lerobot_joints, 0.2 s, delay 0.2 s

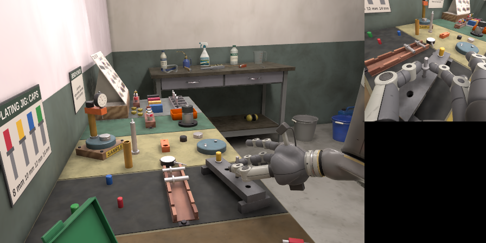R joints -42 79 -12 129 92 -81 143, 484 -79 85, 71 -65 -28, -67 -74 3, 13, tips 0 -19 175, 30 94 177, 0 17 178, -30 93 177. Torso joints 950. Camera 687 592 425, -7 -95 -30, -100 9 -4
{"j1.pos": -42.3, "j2.pos": 78.7, "j3.pos": -12.4, "j4.pos": 129.1, "j5.pos": 92.4, "j6.pos": -81.3, "j7.pos": 142.8, "grip.pos": 8, "thumb_x.pos": 0.0, "thumb_y.pos": -18.9, "thumb_z.pos": 175.5, "index_x.pos": 30.3, "index_y.pos": 93.5, "index_z.pos": 176.9, "middle_x.pos": 0.0, "middle_y.pos": 17.1, "middle_z.pos": 178.1, "ring_x.pos": -30.3, "ring_y.pos": 93.5, "ring_z.pos": 176.8, "t1.pos": 949.5}

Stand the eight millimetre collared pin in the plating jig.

{"j1.pos": -41.8, "j2.pos": 79.8, "j3.pos": -11.8, "j4.pos": 128.0, "j5.pos": 92.8, "j6.pos": -82.0, "j7.pos": 142.9, "grip.pos": 0, "thumb_x.pos": 0.0, "thumb_y.pos": -7.3, "thumb_z.pos": 171.1, "index_x.pos": 30.3, "index_y.pos": 93.9, "index_z.pos": 176.7, "middle_x.pos": 0.0, "middle_y.pos": -1.2, "middle_z.pos": 170.8, "ring_x.pos": -30.3, "ring_y.pos": 93.6, "ring_z.pos": 176.7, "t1.pos": 949.1}
